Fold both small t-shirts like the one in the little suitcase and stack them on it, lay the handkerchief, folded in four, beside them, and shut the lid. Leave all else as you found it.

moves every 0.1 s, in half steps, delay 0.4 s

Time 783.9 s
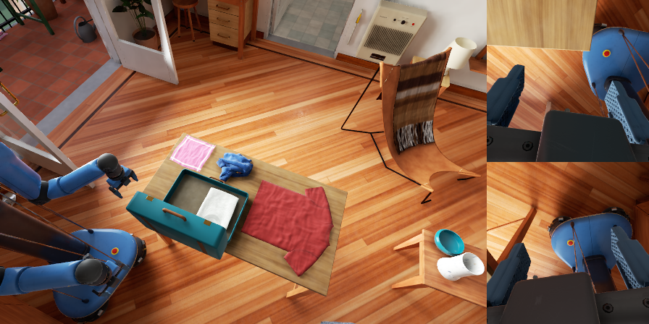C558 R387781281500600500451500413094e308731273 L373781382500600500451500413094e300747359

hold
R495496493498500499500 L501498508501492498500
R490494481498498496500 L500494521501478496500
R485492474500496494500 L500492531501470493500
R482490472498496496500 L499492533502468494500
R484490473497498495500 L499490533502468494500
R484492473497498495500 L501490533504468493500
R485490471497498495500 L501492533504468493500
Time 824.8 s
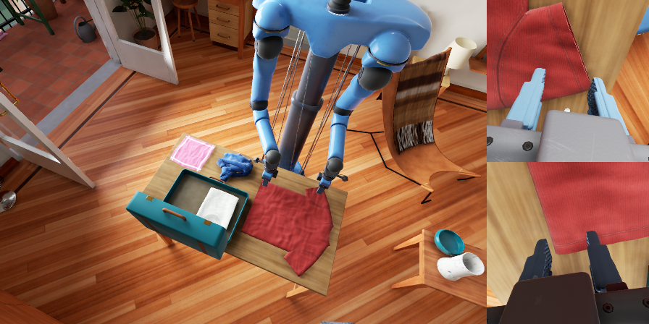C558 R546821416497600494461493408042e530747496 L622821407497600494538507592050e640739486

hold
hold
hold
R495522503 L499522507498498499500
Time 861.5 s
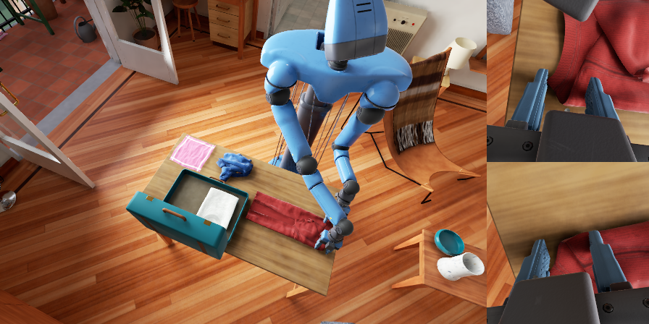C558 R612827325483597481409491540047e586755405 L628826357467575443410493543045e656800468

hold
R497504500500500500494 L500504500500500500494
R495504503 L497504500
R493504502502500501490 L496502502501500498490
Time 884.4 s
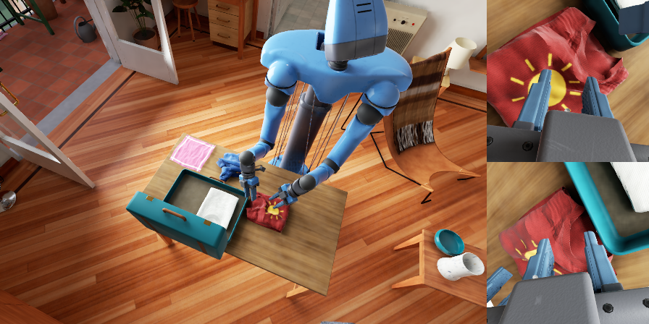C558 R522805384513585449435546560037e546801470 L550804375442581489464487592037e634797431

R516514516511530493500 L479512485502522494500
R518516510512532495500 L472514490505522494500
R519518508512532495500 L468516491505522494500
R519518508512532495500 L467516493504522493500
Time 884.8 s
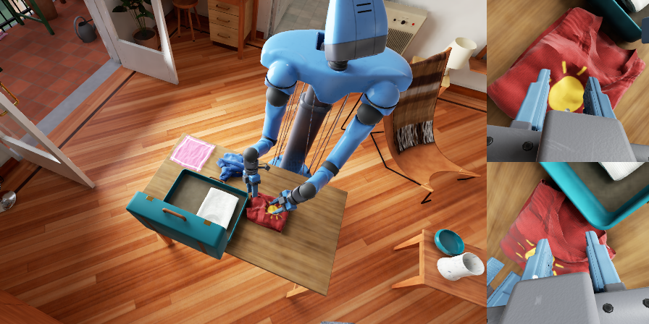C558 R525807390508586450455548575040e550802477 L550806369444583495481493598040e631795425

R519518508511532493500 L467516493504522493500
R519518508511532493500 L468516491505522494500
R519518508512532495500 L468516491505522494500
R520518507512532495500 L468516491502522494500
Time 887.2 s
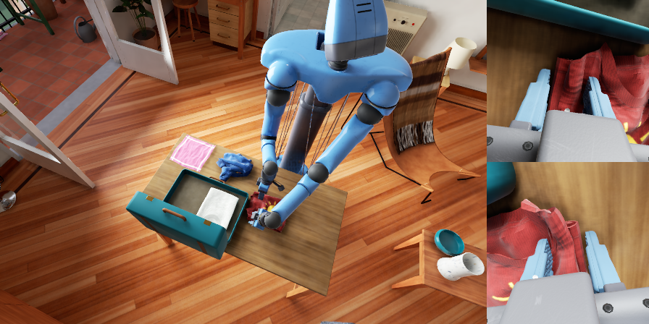C558 R539827397492598480537521590040e549801481 L526825363468589534538479590040e601762399

hold
R500508500500500500500
L500506500501500498500
L500504500501500498497
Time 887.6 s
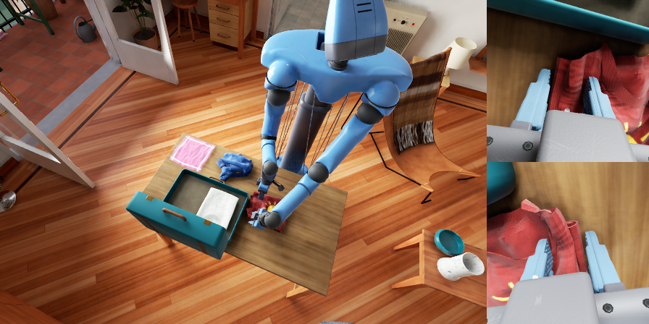C558 R539827397492598481537521590040e549801481 L526825363468589533538480590040e601762399

R498506499500500500497
R498506496500500500490 L500504500500500500495
R498506496499500502500 L500504503503500500500
R498506499497500500496 L502502504503498500493
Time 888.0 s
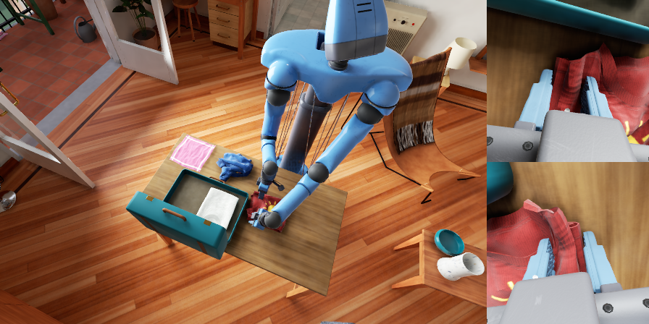C558 R540827397492598481537520590036e549801481 L526826363468589533538480590033e601762399

R498506499497500500500 L502504504503498500500
R498506496499500502491 L502504504504500501495
R498506496499500502500 L502502504504500501500
R497506497497500500494 L500504503504500501493
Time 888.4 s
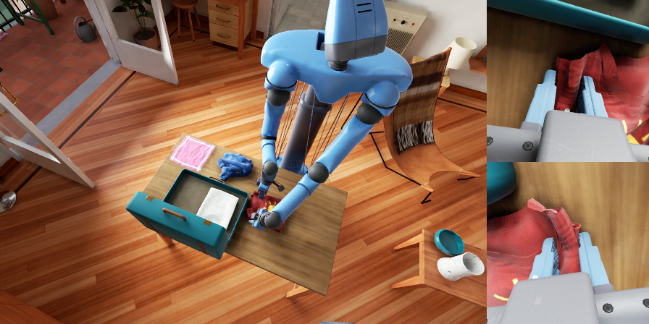C558 R539827396491598480537522590024e549801481 L526826363468588534537478590022e601762398

R498506496497500500500 L502504504
R498506496499500502493 L502504501502498501494
R497506497499498502493 L500504503504498501494
R497508497499498502500 L502506504
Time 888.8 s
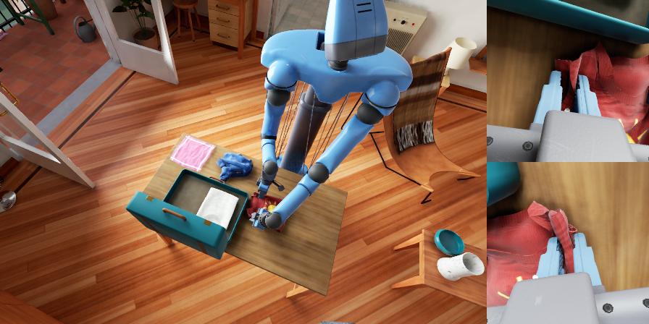C558 R539827395490597477537525589014e549801482 L526826364467587537537476590013e601762398

R497508497499500502500 L502506504503500500500
R497508497499500502500 L502504504504500501500
hold
hold
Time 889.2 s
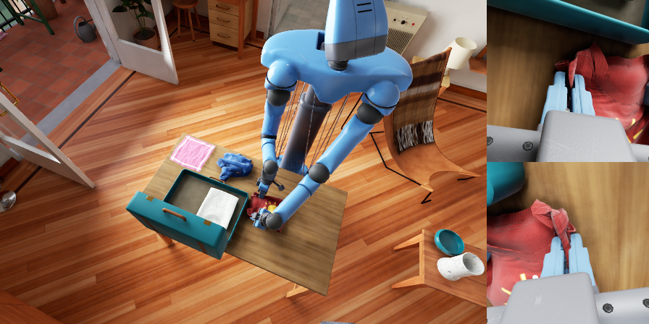C558 R539826395490596474536528589008e550801483 L527825365466586539537474589008e602763398

hold
R498504499 L500502503
R498492499e500486500 L500490503e500488503
R498476499e500468503 L500474500e499468502
R498460499e500458500 L500458500e500460500
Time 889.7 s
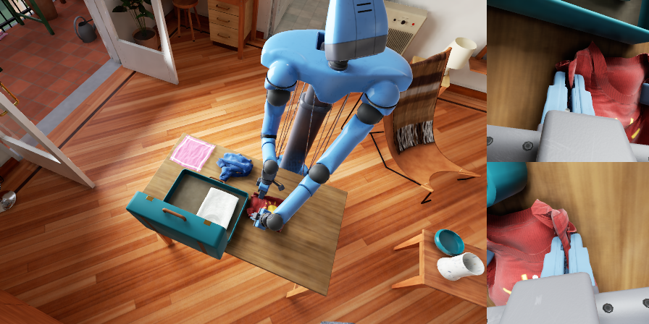C558 R538826394489596473536529588008e550801484 L527825365465585540537473589008e602763398

R500448500e501458496 L502446501e502462501
R502448501e500458497 L502448501e502460501
R502456501e500458500 L500458500e500458500
R500462500e500460503 L500462500e500458500
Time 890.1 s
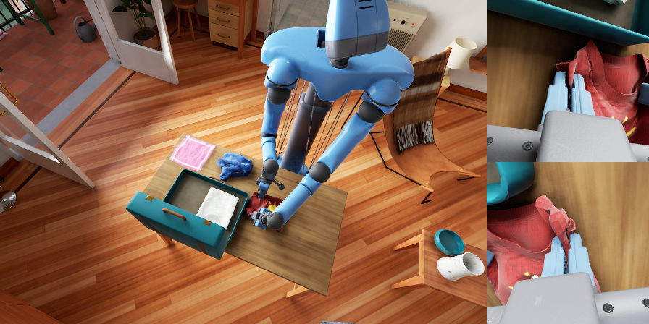C558 R538822394489596473536529589008e550798483 L527821365466585540537472589008e602760398

R498462499e500460503 L500460500e500460500
R500464500e500460503 L500464500e500458500
R502472501e501460508 L500474500e497456497
Re500476506 Le498474499
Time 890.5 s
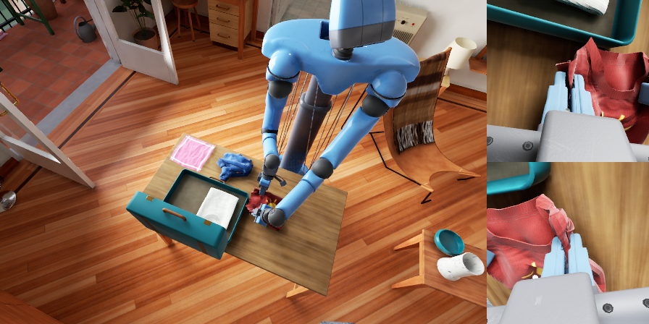C558 R538812394489596473536529589008e549789483 L527810365466585540537473589008e602751398

R500498500 L502498501
hold
hold
L500498500
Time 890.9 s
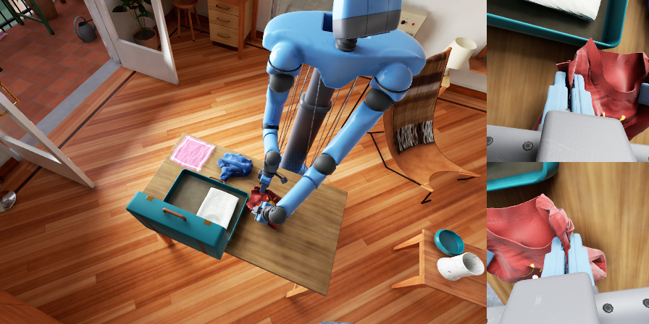C558 R538805394489596473536529589008e550780483 L527803365466585540537473589008e602741398

hold
R503496500 L503496500500498500500
R510482495498492506500 L519484493500488503500
R518468491495484512500 L539470485502480504500
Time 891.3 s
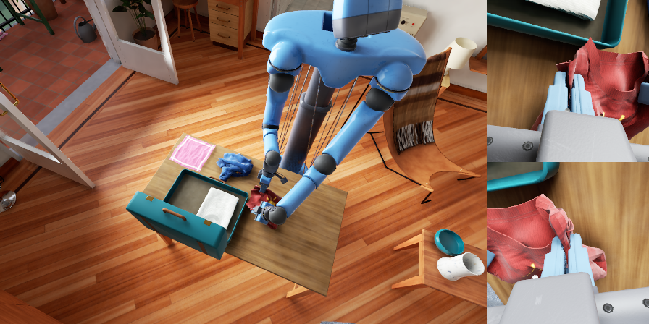C558 R538805394489596474536529589008e550779483 L527804365466585540537472589008e602741398

R523462488496482515500 L550462482500476506500
R523460488496482517500 L551460483502474507500
R523460488496482517500 L551460483502472507500
R523460488496480515500 L548460480502472507500
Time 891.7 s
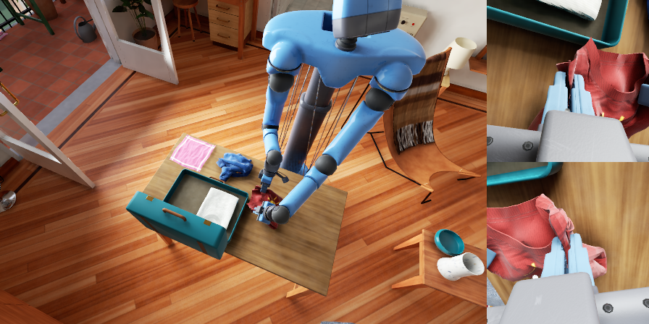C558 R539802393487595472531531590008e549779483 L530801364462584538532473591007e605744399

R522462487496480515500 L545464483502474507500
R519464487497482516500 L546466486503474505500
R519466487497480516500 L544466488502474504500
R517468486497480513500 L543468489499474504500
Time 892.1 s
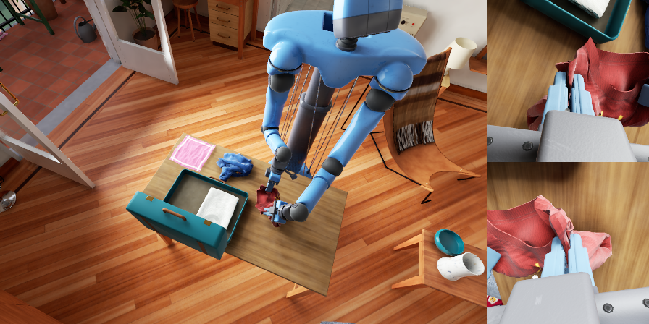C558 R545794390480592466514537592008e549779480 L541792360451582530514473595007e617756404

R514470486497480513500 L541472492499472504500
R512470486498480514500 L539474494499472504500
R512470486498480514500 L536474494499474504500
R512472486498478514500 L536474494499474504500
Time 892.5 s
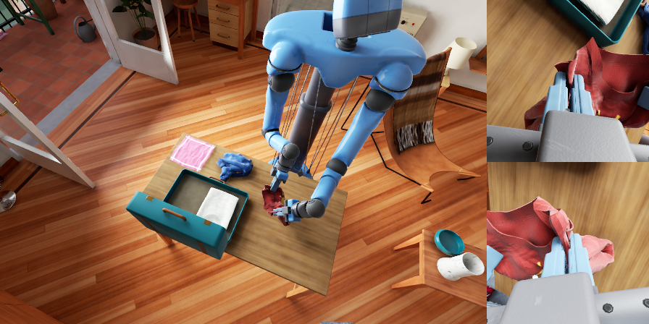C558 R549786387475588461496540592008e549779475 L551784356442579519495473596007e625763408

R512474486497478516500 L538474495499472504500
R514472486496480515500 L539472494499472504500
R514472486497480513500 L539472494499474504500
R512472486498480514500 L541474495499474504500
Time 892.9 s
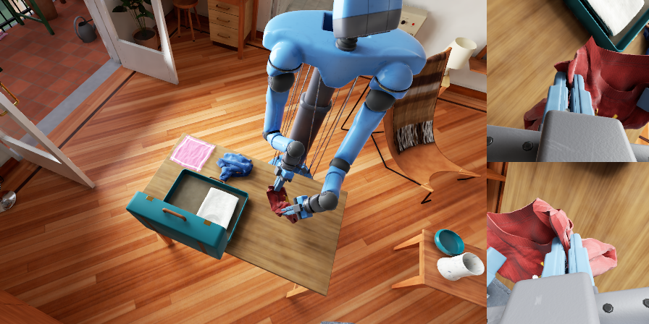C558 R552779384472585455477540589007e550779471 L560779355437577506476473593007e632768413

R512472486498480514500 L539476494499472504500
R512476486497480513500 L535478496499472504500
R510482485497476510500 L531482500499472502500
R509486484496474507500 L529486503500474500500
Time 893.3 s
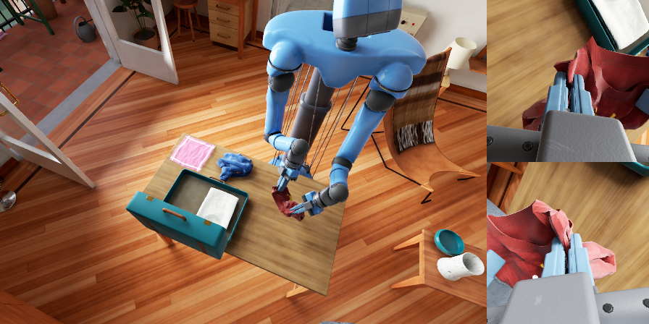C558 R555773381470581449459538583007e552779468 L569772354435575491458473586007e637771418

R507488482496476505500 L523490507500474500500
R507490482497476503500 L522492505499472502500
R507492482496474505500 L523494507497472500500
R506492484496474505500 L522494508498472499500
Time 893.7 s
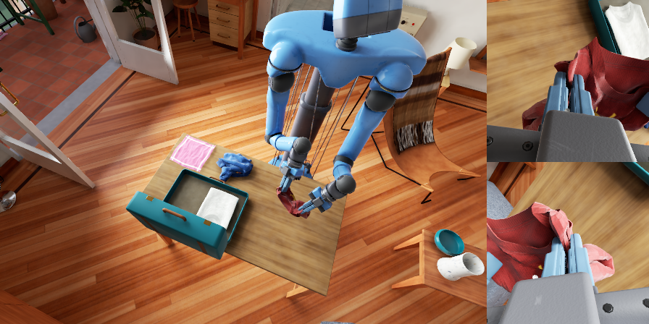C558 R557769377473577442442535574007e553779465 L576768353436574477440473576007e641774423

R506492484496474505500 L522492508500472500500
R507492482496474505500 L522492508499472502500
R507494485498474506500 L522494508499472502500
R507492485498474506500 L523494507500474500500
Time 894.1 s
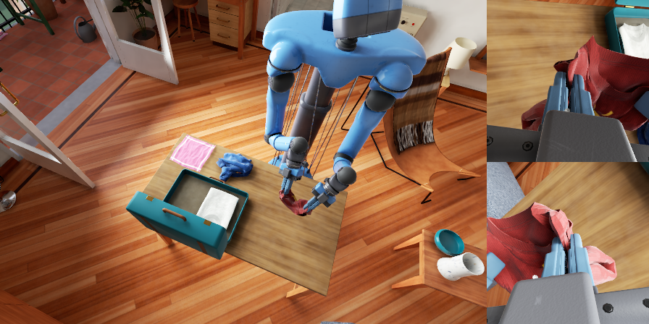C558 R559767373482575436428534560007e552779465 L582766354443573463426473562007e643776429

R506492484496474505500 L525492508500474500500
R507492482496474505500 L524492509499472502500
R507492485497474503500 L524494509497472500500
R506492487497476503500 L522494508498474499500
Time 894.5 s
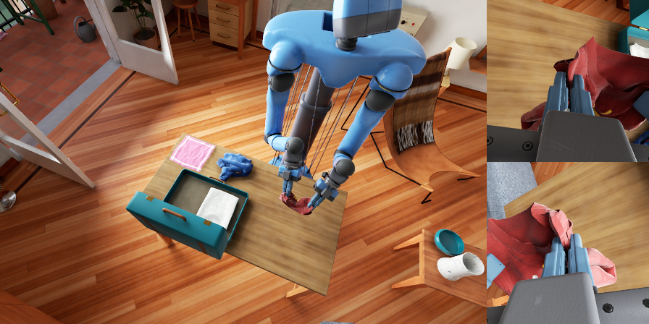C558 R560765370492573432416532544007e552779465 L587765356451572451415473544007e644777434

R505496491497486503500 L515496504500482500500
hold
hold
hold
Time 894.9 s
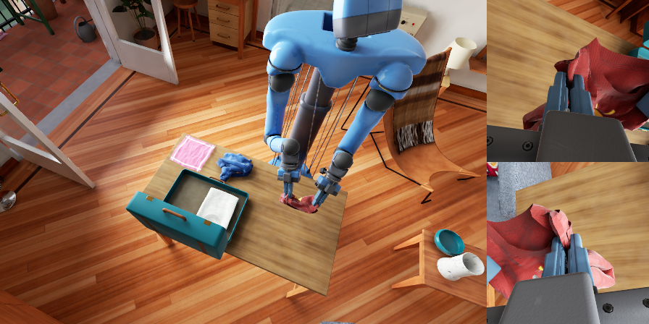C558 R561763366504571430408530526007e551779463 L592763358462571441407473526007e646778439

hold
hold
hold
hold
L502498501
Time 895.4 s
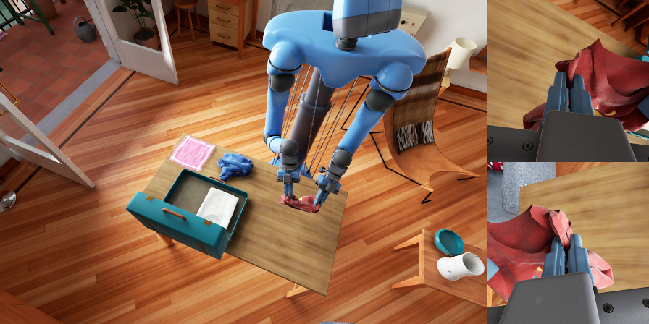C558 R562763365506571429407530522007e551778463 L593763358465572439406473521007e646778440

B500495498
R500498500500498500500 B499486496
B499477493
B499469490
B498461488
R493500502 B497455487
B497451485
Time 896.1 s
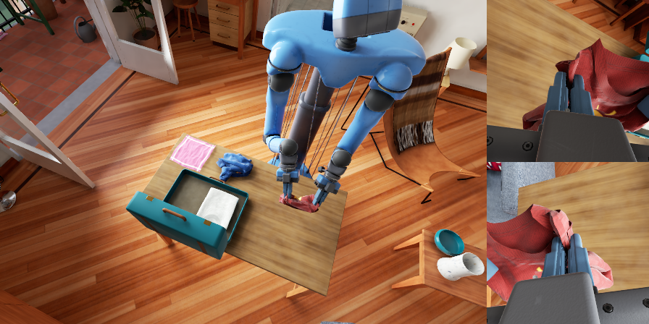C558 R560763366505571430407529522007e548778464 L591763359465571440407472522007e643778440

B497448483
B497446483
B497445483
B497445483
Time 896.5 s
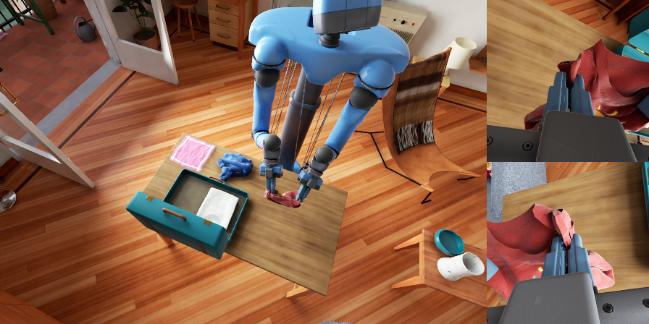C558 R539763372503571429408530525007e532778470 L570763364463572441407472525007e626778443

B497447483
B498451485
B498457486
B498463488
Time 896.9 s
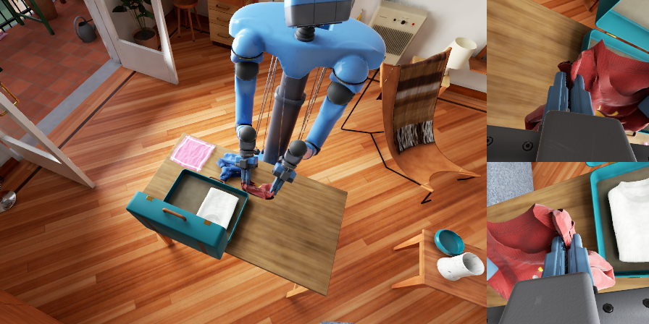C558 R510763383500571429409530530007e508778481 L540763373460572443409472530007e600778449

B498470490
B499477493
B500486496
hold
